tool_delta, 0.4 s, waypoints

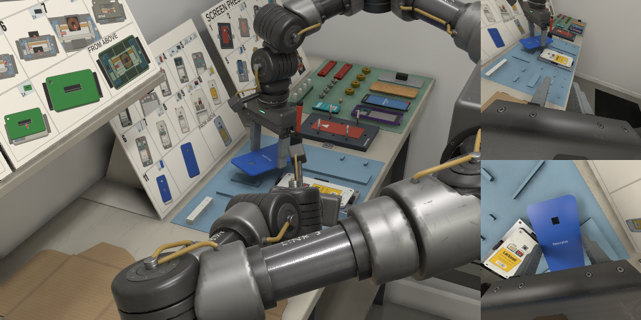R 87 769 1414, -1 100 0, -62 0 78, 77. L 143 679 1085, 20 44 88, 97 0 -23, 40. Base. Camera 823, 2 49 87, 100 -4 0

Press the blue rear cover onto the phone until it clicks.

R487427500501500575490 L500500500
